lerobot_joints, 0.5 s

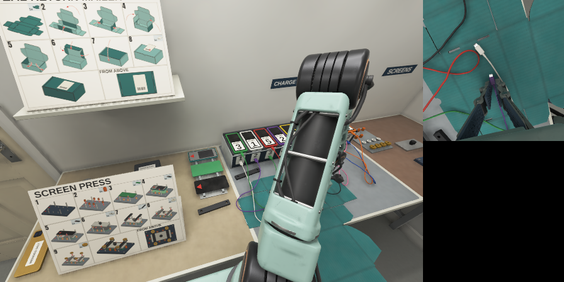R joints 35 39 -24 115 29 31 16, 281 -357 23, -1 0 -100, -100 10 1, 12. Torso joints 374. Base. Camera 2 114 699, 73 -19 -65, -25 -97 0
{"j1.pos": 34.6, "j2.pos": 39.5, "j3.pos": -24.1, "j4.pos": 115.3, "j5.pos": 29.2, "j6.pos": 31.3, "j7.pos": 16.3, "grip.pos": 8, "t1.pos": 374.0, "forward.pos": 0.0, "left.pos": 0.0, "turn_left.pos": 0.0}

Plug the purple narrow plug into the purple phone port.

{"j1.pos": 34.7, "j2.pos": 37.6, "j3.pos": -24.7, "j4.pos": 115.8, "j5.pos": 27.7, "j6.pos": 32.3, "j7.pos": 14.9, "grip.pos": 0, "t1.pos": 374.0, "forward.pos": 0.2, "left.pos": 0.0, "turn_left.pos": 0.0}
